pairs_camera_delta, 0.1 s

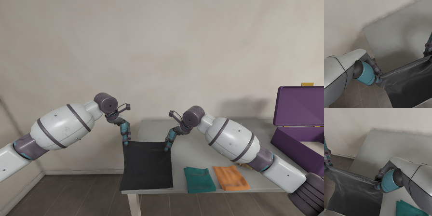R 27 223 656, -46 89 2, 0 -2 100, 0, tips 21 54 153, 32 65 155, 6 62 155. L -199 188 657, 18 98 1, 0 1 -100, 0, tips 20 -50 154, 33 -63 155, 6 -62 155. Base. Head 0 24. Camera 1389, 0 -91 -41

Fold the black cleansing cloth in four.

R: position x=+1 y=+3 z=+19 rotation rx=-0.4 ry=-0.1 rz=+0.0 thumb thumb_x=+3 thumb_y=+25 thumb_z=-11 index index_x=-4 index_y=-18 index_z=-8 middle middle_x=+1 middle_y=-9 middle_z=-5 | L: position x=-1 y=+3 z=+20 rotation rx=-0.1 ry=+0.0 rz=+0.0 thumb thumb_x=+4 thumb_y=-28 thumb_z=-11 index index_x=-5 index_y=+19 index_z=-8 middle middle_x=+0 middle_y=+8 middle_z=-4 | base forward=+0 left=+0 turn_left=+0.0
